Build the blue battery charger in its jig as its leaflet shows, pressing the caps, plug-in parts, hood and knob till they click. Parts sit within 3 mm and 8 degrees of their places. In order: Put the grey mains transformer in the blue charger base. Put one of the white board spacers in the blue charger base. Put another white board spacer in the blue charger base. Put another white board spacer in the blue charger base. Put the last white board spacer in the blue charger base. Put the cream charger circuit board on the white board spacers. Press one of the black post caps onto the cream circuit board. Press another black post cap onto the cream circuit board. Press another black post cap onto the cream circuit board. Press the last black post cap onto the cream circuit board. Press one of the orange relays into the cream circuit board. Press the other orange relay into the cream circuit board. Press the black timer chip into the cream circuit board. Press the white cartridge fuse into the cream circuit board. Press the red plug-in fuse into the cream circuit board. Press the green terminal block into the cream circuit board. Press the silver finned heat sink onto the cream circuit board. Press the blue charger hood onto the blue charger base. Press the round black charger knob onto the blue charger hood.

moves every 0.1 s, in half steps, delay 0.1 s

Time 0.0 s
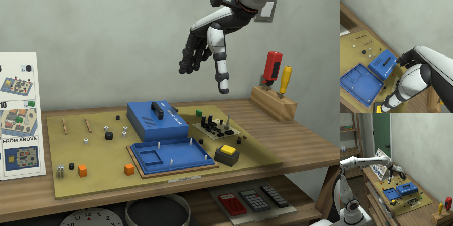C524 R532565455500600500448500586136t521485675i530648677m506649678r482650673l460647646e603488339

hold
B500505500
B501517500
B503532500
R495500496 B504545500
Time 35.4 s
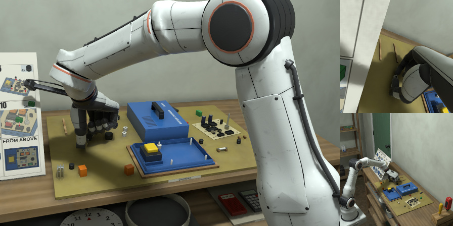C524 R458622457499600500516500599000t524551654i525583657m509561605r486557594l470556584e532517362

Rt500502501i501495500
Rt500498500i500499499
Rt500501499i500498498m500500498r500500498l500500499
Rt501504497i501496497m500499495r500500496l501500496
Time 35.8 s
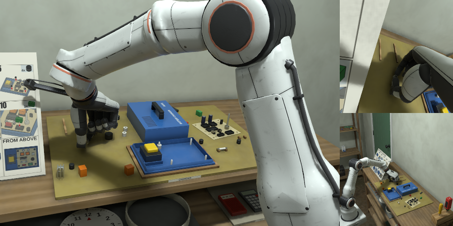C524 R458622457499600500516500599000t524550654i526581656m509562604r486557593l470556583e532517362

Rt501505497r500500496
Rt501506497i501495498m500500495r500500496l501501496
Rt500505498m500500495r500500496l501501496
Rm500500496r500500496
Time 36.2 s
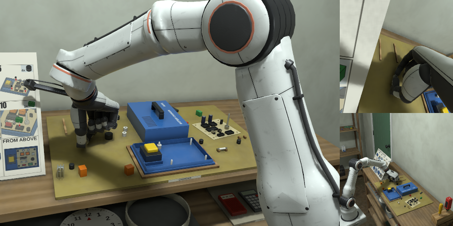C524 R458622457499600500516500599000t525552653i526580656m509561598r486557588l470557579e532517362

Rm500500496r500501496l500501497
Rm500500496r499501496l500501497
R503494499t501505498m500500496r499501496l500501497
R504488500m500501497r499501496l500501497
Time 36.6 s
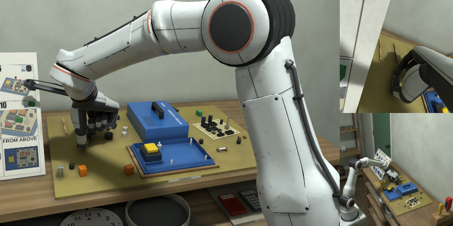C524 R458621456499600500516500599000t524552654i526580656m509561592r486558582l470558574e532517362

R504476500
R503464499m500502498r500502498l500501499
R505444498
R513430501
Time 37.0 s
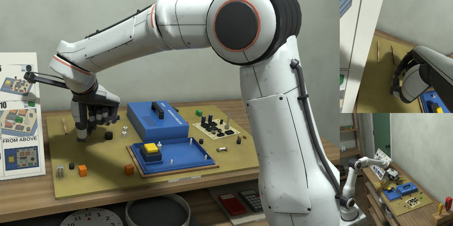C524 R458612456499600501516499599000t525552654i526580656m509563590r486559580l469559572e535516361

R542434503m500501499r499502499
R574452507
R597470509
R605486510
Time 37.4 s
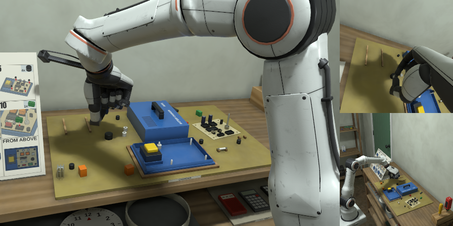C524 R472603458499600501516500599000t525552654i526580656m509564589r485561580l469559572e545511355

R605496510
R607498511
R605498510499500497500
R605498510
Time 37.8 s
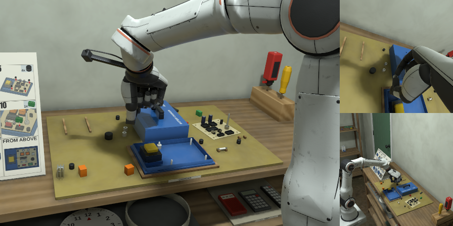C524 R495603460499600500516500599000t525552654i526580656m509564589r485561580l469559572e556509348

R603498510
R605498510
R603502510
R603508510501500498500
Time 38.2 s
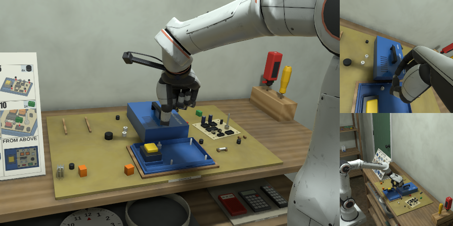C524 R518603463499600500516501599000t525552654i526580656m509564589r485561580l469559572e562508341

R589522508
R568536507
R542542503501500498500
R517540500
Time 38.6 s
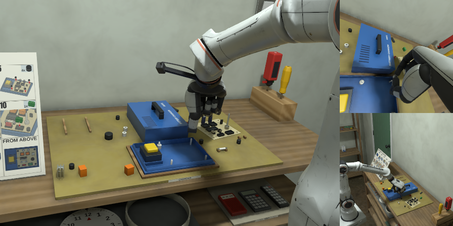C524 R533611464499600499515501599000t525552654i526580656m509564589r485561580l469559572e563508339

R503526499
hold
hold
hold
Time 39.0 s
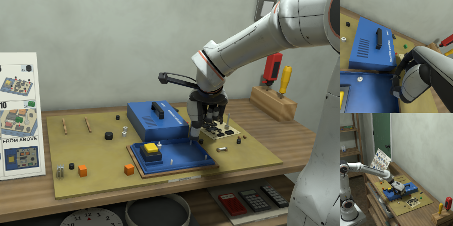C524 R533613464500600500515500599000t525552654i526580656m509564589r485561580l469559572e563508340

hold
R500500500
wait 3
R500500500
R500504500500502500500
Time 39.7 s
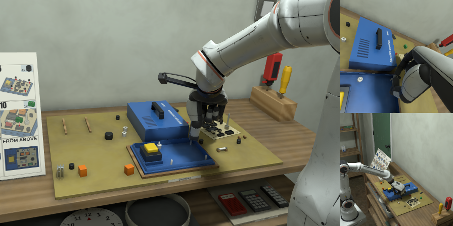C524 R533614464500600500515500599000t525552654i526580656m509564589r485561580l469559572e563508341

R501508498498502499500
R501510498498502499500t502506498
R500510500
R501510498
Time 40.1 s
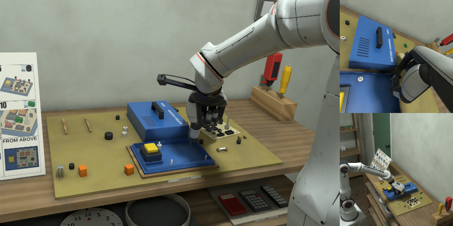C524 R533615464500600499516501599000t525552654i526580656m509564589r485561580l469559572e562508342

R501510498
hold
hold
hold
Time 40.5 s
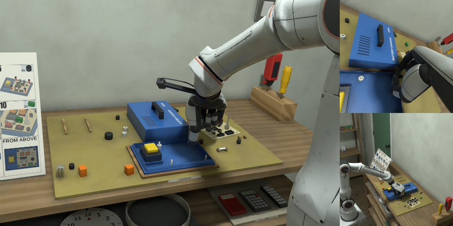C524 R533617464500600499516501599000t526552654i526580656m509564589r485561580l469559572e562508343

Rt500505498i500496498
R500498500t500502499i500498499
R500496500t500499500i501500500
R500494500i500501500
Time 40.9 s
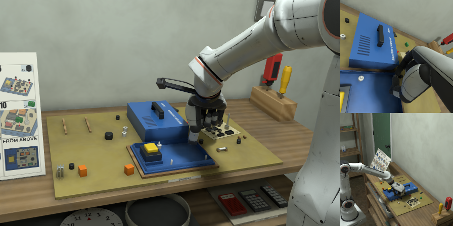C524 R533617464500600499516501599000t525552654i526581656m509564589r485561580l469559572e562508343

R501494498t500498500i500502500
R501490498t500498500i499502500
R500476500t501496500i500503500
R500460500500498500500t500498500i500504500m500499503r500499502l500499502
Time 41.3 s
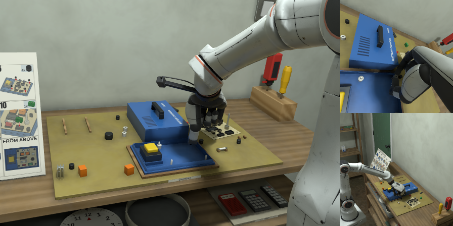C524 R533615464500600499516501599003t525549654i526583657m509564589r485561580l469559572e563508341

R493440502499488497500m500498509r500498506l501497504
R480430503498476495500t499499501i499501500m500497511r501499504l501496506
R445446509498466493500i499500500m500499510r501498509l500498507
R411470515501460492500m500500507
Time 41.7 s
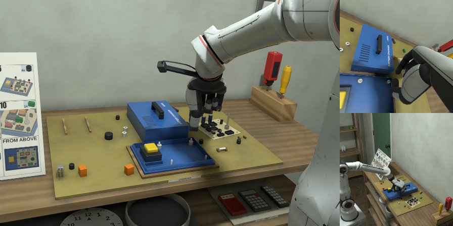C524 R527601465504600499500501600006t525547655i525587657m509561601r486558586l469555579e563508339

R395492517502456490500m500500503r500499507l501500505
R391498516502454490500m499501502
R389500515503452493500m499501502l501500502
R391502516505452493500
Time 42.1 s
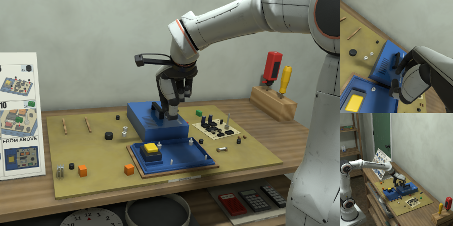C524 R507600469512599502471502596007t525546655i525587657m509561604r486557593l470555584e558509349

R395506516506454496500m500500501
R401516513505456498500
R430542510505462498500
R466566504504470500500
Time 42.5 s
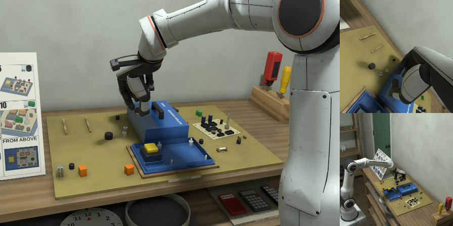C524 R484605473517598511438502579007t525546655i525587657m509561605r486557593l470556584e551511358

R489564500504480501500
R500548500503490503500
R503526497
R503508497501500503500
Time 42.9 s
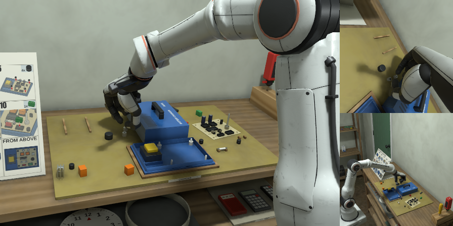C524 R482616473516598514431501572007t525546655i525587657m509561605r486557593l470556584e549512362

hold
hold
hold
R502502501
R502506501
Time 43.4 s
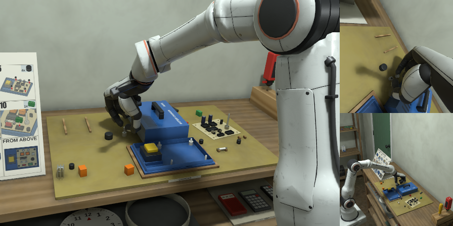C524 R482616473515598514431500572007t525546655i525587657m509561605r486557593l470556584e549512362

R503510499
R501510498502502501500
R501510498
R501510498
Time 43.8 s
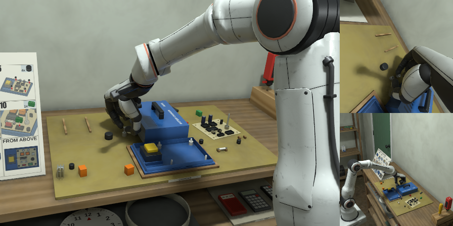C524 R482618473515598515432500573007t525546655i525587657m509561605r486557593l470556584e549513362

R503510499
R503510499
R503510499
R503508499
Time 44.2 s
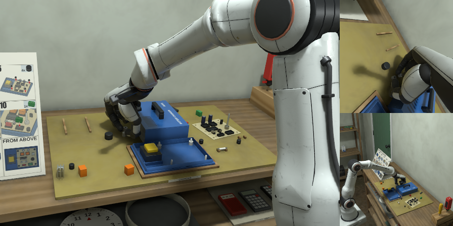C524 R482621473515598515431500573007t525546655i525587657m509561605r486557593l470556584e548513363

hold
R501498498
hold
hold
Rt500505500i501495500
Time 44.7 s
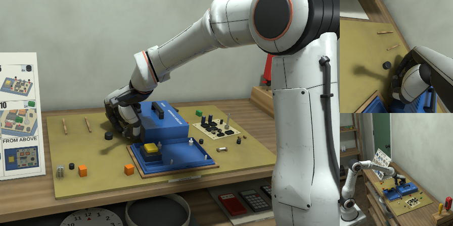C524 R482622473515598515432500573006t525547655i525587657m509561605r486557593l470556584e548513363

hold
Ri500495500
Rt499503500i500495500
Rt500498500i500499500
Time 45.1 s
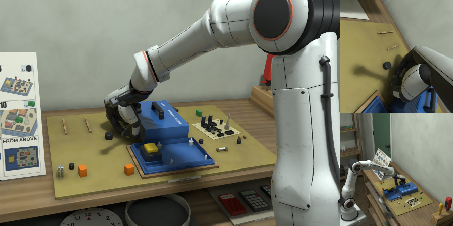C524 R482621473515598515432499573000t524551655i526582657m509561605r486557593l470556584e548513363

Rt500501498i500498498m500500499r499500499
Rt501503497i501496497m500500496r499500496l500501497
Rt501505497i501495497m500500495l501501496
Rm500500495r500500496
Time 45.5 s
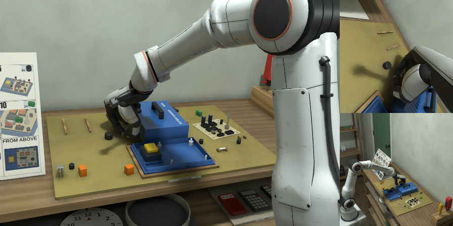C524 R482622473515598515432500573000t525551653i526580656m509562601r486557590l470556581e548513363

Rt500505499m500500495r500500496l501501497
Rm500500496r500501496l501501497
Rm500500496r500501496l500501497
Ri501495498m500500496r500501496l500501497
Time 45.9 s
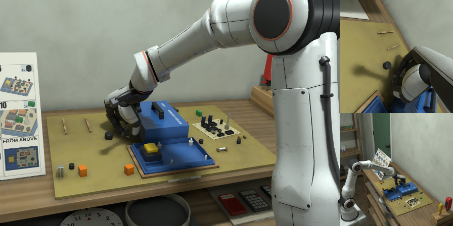C524 R482622473515598515432500573000t524552654i526580656m509562595r486558585l470558577e548513363

R503496499i501495499m500500496r500501496l500501497
R503492499t501505498m500501496r500501496l500501497
R501482498
R501466498m500502498r500502498l500501498
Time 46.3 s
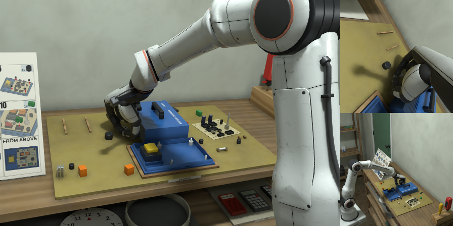C524 R482620473515598515432500573000t525552654i526580657m509563590r486559581l469559574e548513363

R504450495
R511434489498498499500
R519438479498492499500
R530466467498478499500
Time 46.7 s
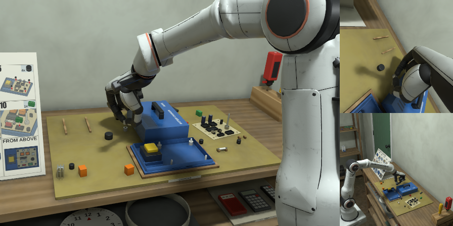C524 R484608471515598515430500571000t525552654i526580657m509564589r486561580l469560572e552511357

R540490457498468499500
R543496454500462500500
R540498457500462500500
R537500459498460499500
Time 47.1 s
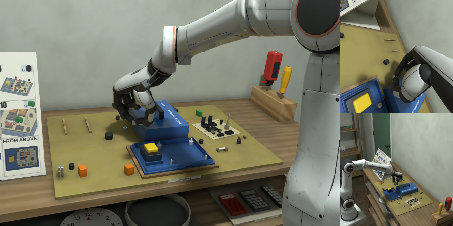C524 R492606462511597520413500550000t525552654i526580657m509564589r486561580l469560572e559508349

R540502457496458500500
R543500454496452500500
R544500453497448501500
R545500449498446499500
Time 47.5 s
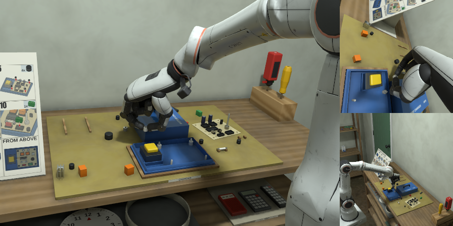C524 R501606451502597523401500511000t525552654i526580657m509564589r486561580l469560572e562508344

R550502448496446499500
R553502445494446498500
R553506445494450498500
R551514445494458498500
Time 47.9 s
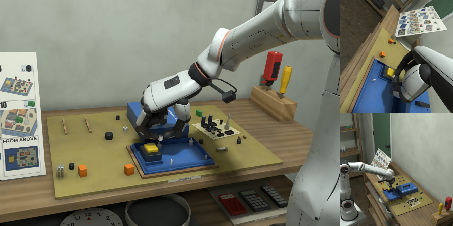C524 R512607439494597523404500473000t525552654i526580657m509564589r486561580l469560572e563508343

R541526456494470498500
R522536476
R509536493495496496500
R503520497
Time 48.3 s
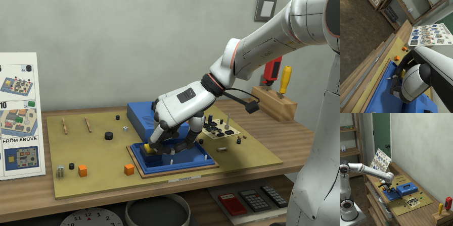C524 R516613434493598520407501464000t525552654i526580657m509564589r486561580l469560572e563508344

hold
hold
hold
R500502500
R500506500500502500500
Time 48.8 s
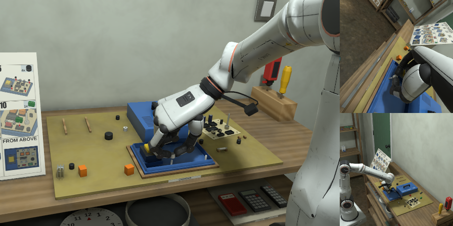C524 R516614434493598520407501464000t525552654i526580657m509564589r486561580l469560572e563508345

R502510501
R502510501
R500510500
R501510498
